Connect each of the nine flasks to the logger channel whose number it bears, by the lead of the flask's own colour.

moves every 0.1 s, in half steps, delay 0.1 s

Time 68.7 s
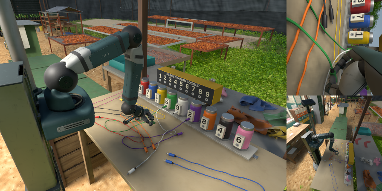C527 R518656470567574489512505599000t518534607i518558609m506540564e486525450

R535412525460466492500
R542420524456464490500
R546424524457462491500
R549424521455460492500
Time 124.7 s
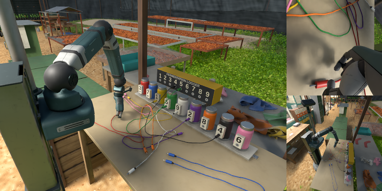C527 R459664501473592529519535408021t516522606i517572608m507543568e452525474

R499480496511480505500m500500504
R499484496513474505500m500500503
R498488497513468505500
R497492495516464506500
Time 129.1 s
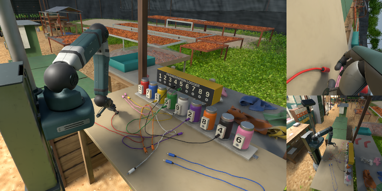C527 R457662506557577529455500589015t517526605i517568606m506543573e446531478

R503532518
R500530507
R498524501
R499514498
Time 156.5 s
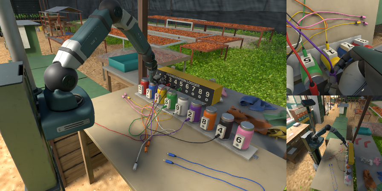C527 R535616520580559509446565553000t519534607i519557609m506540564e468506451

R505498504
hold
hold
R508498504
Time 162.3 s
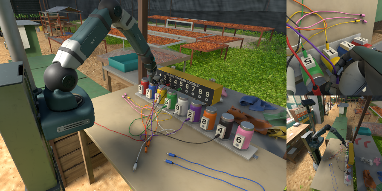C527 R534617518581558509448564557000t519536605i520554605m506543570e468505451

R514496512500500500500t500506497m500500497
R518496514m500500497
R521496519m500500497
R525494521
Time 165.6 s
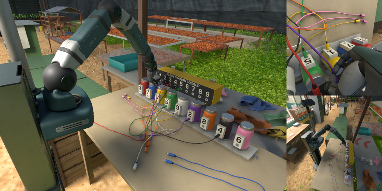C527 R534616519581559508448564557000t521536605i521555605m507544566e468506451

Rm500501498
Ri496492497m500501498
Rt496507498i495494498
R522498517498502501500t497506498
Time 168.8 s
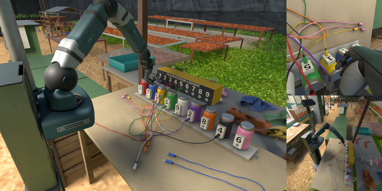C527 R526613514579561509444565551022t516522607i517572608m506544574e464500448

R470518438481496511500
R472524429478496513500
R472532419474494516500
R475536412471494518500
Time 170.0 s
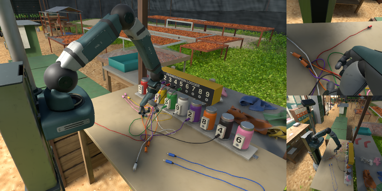C527 R514643451528589465405532505022t516522607i517572608m506544574e486515442

R498556411482506544500
R497554423488508538500
R497552443491508529500
R496550463496506518500
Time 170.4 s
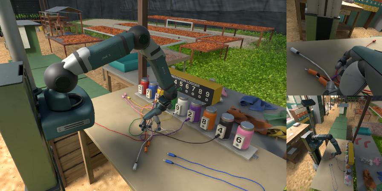C527 R512655433499590456400503509022t516522607i517572608m506544574e499534436

R497542482499502508500
R498532494500502503500
R499518498
hold
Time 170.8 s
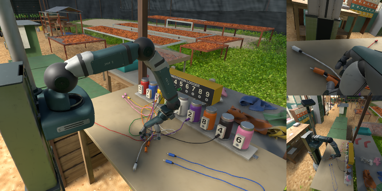C527 R512662430494589455401499510022t516522607i517572608m506544574e502541435

hold
hold
R484508470500506500500t501505500i501495500
R471518442500514500500
R476526453i501495500
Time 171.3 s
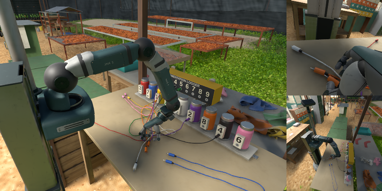C527 R510663428494589455401499512020t517523607i517571608m506544574e503541434

R491532480500504500500i500495500
R499532498t500501500i500495500
R500524503t500502500i500495500
R500514500t500503500i501495500
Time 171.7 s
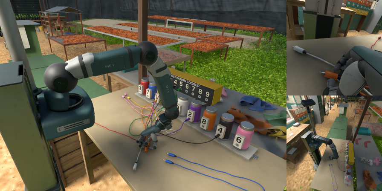C527 R507669422491589455402499517012t517527607i517565608m506544574e505544430

Rt501504500i501495500
Rt500504500i500495500
Ri500495500
Rt500503500i501495500
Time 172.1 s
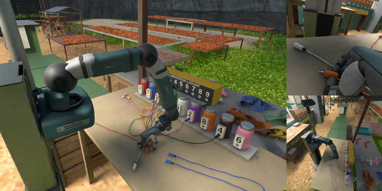C527 R507671422491589455402499517005t518531607i518559608m506544574e505546430

Rt500502498i501496498
Rt501512493i502488492m500500498
Rt502521488i504481486m500500497
Rt502518491i504483490m500500497
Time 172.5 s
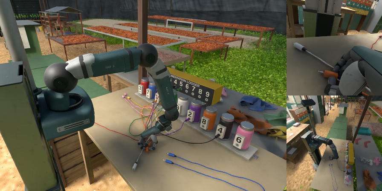C527 R507671422491589455401499517003t518533606i519557607m506544574e505546430

Rt501513493i502487493m500500497
Rt501510495i502490495m500500497
Rt501511495i502489495m500500497
Rt501511494m500500497
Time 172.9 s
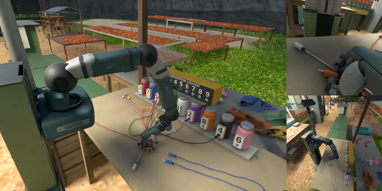C527 R507671422491589455401499517002t518533607i520556608m506544569e505546430

hold
Rt502514492i495489493m500500497
Rt502516491i494488493m500500497
Rt503518489i498484490m500500497
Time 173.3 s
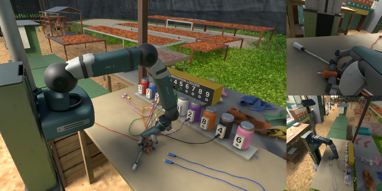C527 R507671422491589455402499517001t517534607i522556608m506544566e505546430

Rt503520488i502481487m500501498
R500502500t503522486i503479485
Rt504523485i505478484
Rm499496501
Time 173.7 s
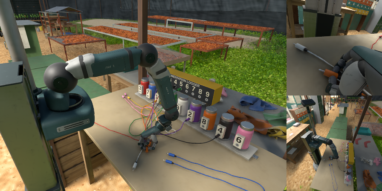C527 R507671422491589455401499517001t517534607i519556608m506545563e505546430

hold
hold
hold
hold
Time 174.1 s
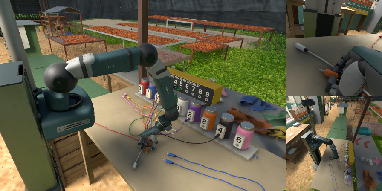C527 R507671422491589455401499517000t517534607i519556608m505541564e505546430

Rt503523485
hold
hold
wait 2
R500486500
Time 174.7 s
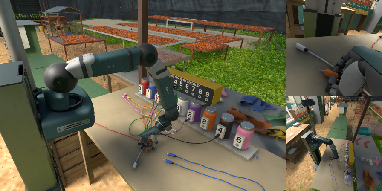C527 R507671422491589455401499517000t517534607i519556608m505541564e505546430

R503468500499502498500
R511448505493508493500
R520434508486516488500
R537422511479528481500
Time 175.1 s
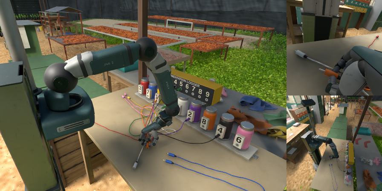C527 R509662422493588453402503521000t517534607i519556608m505541564e504540429

R548412512471540476500
R555406512470548475500
R557404511469550473500
R557406508471554474500
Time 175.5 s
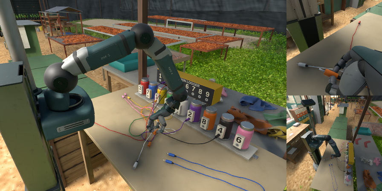C527 R520642424491578438416528547000t517534607i519556608m505541564e500527427

R555410505471554474500
R553422502473556475500
R548438498474558477500
R543456494477558477500
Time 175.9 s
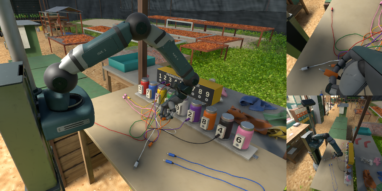C527 R532622425474565429454556569000t517534607i519556608m505541564e497517422

R537470491477558477500
R534480488479560478500
R530488486481560479500
R526492484482560481500
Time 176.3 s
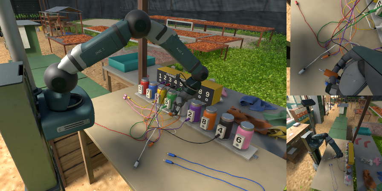C527 R539617422453560435497572569000t517534607i519556608m505541564e497515417

R523494484482562481500
R518492484483562480500
R516492484484562482500
R514492485486562483500
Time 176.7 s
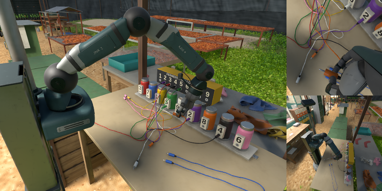C527 R543615419435561455537578551000t517534607i519556608m505541564e496512412

R512494486487562482500
R509492489489562481500
R505492489490564483500
R504494492490564483500
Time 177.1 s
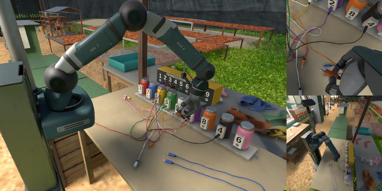C527 R545614418428566479562575524000t517534607i519556608m505541564e494508409

R507496495493564483500
R507502500493564483500
R510510507496564483500
R519524516497564482500
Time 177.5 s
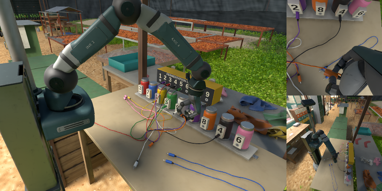C527 R547615419436576513573565481000t517534607i519556608m505541564e489501406

R529540526500564483500
R542562539502562482500
R552578549504560482500
R555586554507558483500
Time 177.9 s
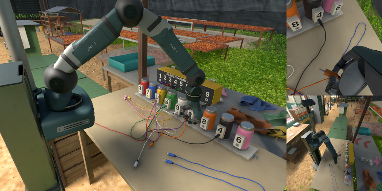C527 R556628428459582540564557449000t517534607i519556608m505541564e493507409

R559588556508556484500
R558584554511550485500
R554578552512544486500
R548568547510534490500
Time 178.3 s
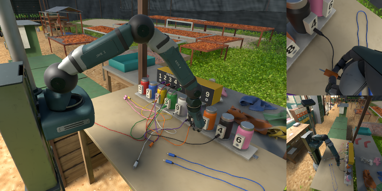C527 R568644439483582555549555433000t517534607i519556608m505541564e500519414

R543560540507524493500
R540548533504512495500
R533538526503504498500
R526528519
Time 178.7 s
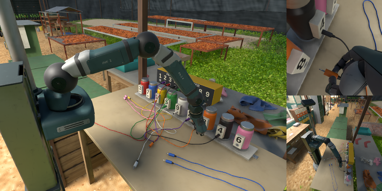C527 R579657448495579561540557428000t517534607i519556608m505541564e506536420

R519520513
R510510507
hold
hold
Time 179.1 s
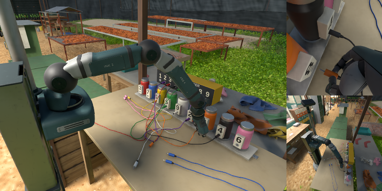C527 R581660450496579561541557429000t517534607i519556608m505541564e507541421

hold
R501498504500498500500
R503496508498496501500
R506498508
R507500507
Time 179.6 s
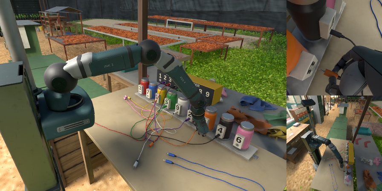C527 R582659451494580560542557429000t517534607i519556608m505541564e507541422

R507500507
R509500509
R507500507500502497500
R506498505504506495500
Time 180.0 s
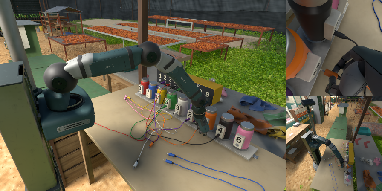C527 R584659453494579560542557429000t517534607i519556608m505541564e507543422

R506498505504506495500
R506498505502502496500
hold
hold
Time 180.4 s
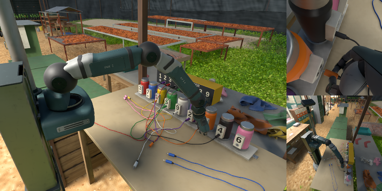C527 R584659453498579562541557429000t517534607i519556608m505541564e507543423

R504498502
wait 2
R507496503502502496500
R511496505503504493500
R513496508503506493500
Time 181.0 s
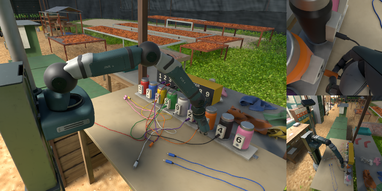C527 R585659454500578563541557429000t517534607i519556608m505541564e507543423

R514496510504506495500
R514496510502504496500
R515494511
R516494513502502499500
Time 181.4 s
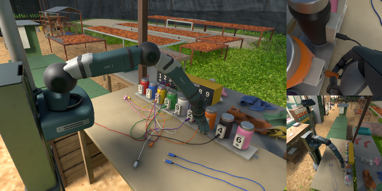C527 R586659454504577564540557428000t515535606i518556608m505541564e507543423

R515494511
hold
hold
R509494506t503512494i503487493
R505496504t501500500i500499500
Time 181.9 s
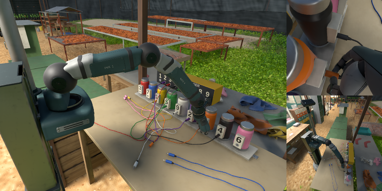C527 R587659455505577564539558428000t515535606i518556608m505541564e507544423

R504498502t500498500i500502500
R500500500t500496500i500503500
R498496494498500501500t500490500i499510499m500501503
R496488488t501487501i498516498m501501505
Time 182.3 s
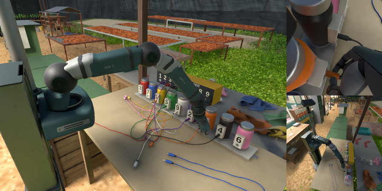C527 R587659455505576564540557428004t514532607i518560609m505541564e507543423

R497480482500502500500t502492501i499512499m501502507
R495474479500504500500t502497499i500504499
R482472478500502500500i500499500m500502505
R467470482499498498500
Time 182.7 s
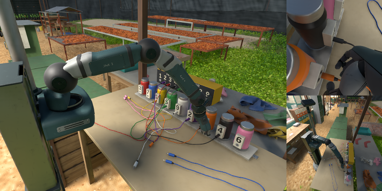C527 R586655452506577564538557428021t516522607i517573608m506542571e507539422

R451472490499494496500
R438476495499492496500
R427478500499490496500
R417478505499488496500
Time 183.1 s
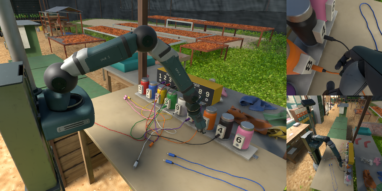C527 R574648449506577564543556429021t517522606i517572608m506544574e501523420

R407478507498486494500
R400478507498484494500
R391476509500482493500
R383474512499480491500
